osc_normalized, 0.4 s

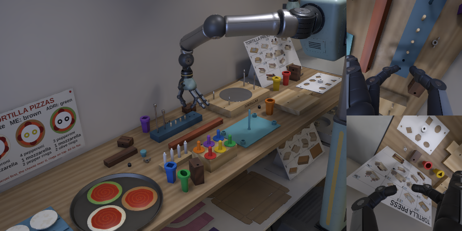R 476 -353 323, 0 0 -100, -64 77 0, 28, tips 0 -24 129, 23 101 131, 0 22 131, -23 103 129. L 516 484 101, -9 10 -99, 94 33 -5, 22, tips 0 20 145, 23 -100 131, 0 -19 146, -23 -100 131. Base. Camera -747 1620 949, 68 -56 -47, -66 -75 -8

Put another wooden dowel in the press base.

[0.000, 0.002, 0.001, 0.000, 0.000, 0.000, 0.55, 0.000, 0.000, 0.000, 0.000, 0.000, 0.000, 0.000, 0.000, 0.000, 0.000, 0.000, 0.000, -0.026, 0.197, -0.149, 0.022, 0.001, 0.001, 0.65, 0.000, 0.000, 0.000, 0.000, 0.000, 0.000, 0.000, 0.000, 0.000, 0.000, 0.000, 0.000, 0.000, 0.000, 0.000]
